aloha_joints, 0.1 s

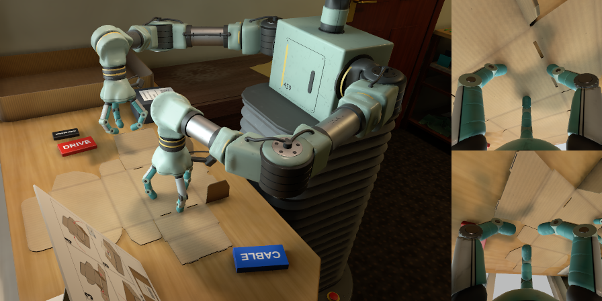R joints 83 38 -74 88 -126 114 102, 550 -185 917, -1 20 -98, -1 98 20, 40, tips 0 -28 133, 25 14 133, -25 14 132. L joints 83 22 -86 95 -133 112 126, 505 67 858, 0 -1 -100, 0 100 -1, 76, tips 0 46 147, 40 -23 146, -40 -23 147. Torso joints 302. Base. Camera 773 750 1482, -43 -71 -55, -88 48 6
[1.451, 0.383, -1.494, 1.651, -2.322, 1.954, 2.194, 0.54, 0.000, 0.046, 0.147, 0.040, -0.023, 0.146, -0.040, -0.023, 0.147, 1.452, 0.655, -1.295, 1.529, -2.191, 1.982, 1.776, 0.28, 0.000, -0.028, 0.133, 0.025, 0.014, 0.133, -0.025, 0.014, 0.132, 0.302, 0.000, 0.000, 0.000]

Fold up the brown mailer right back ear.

[1.438, 0.379, -1.503, 1.646, -2.330, 1.949, 2.201, 0.55, 0.000, 0.046, 0.146, 0.040, -0.027, 0.147, -0.041, -0.023, 0.148, 1.480, 0.482, -1.355, 1.289, -2.232, 1.959, 1.719, 0.29, 0.000, -0.028, 0.133, 0.025, 0.014, 0.132, -0.025, 0.015, 0.132, 0.302, 0.000, 0.000, 0.000]
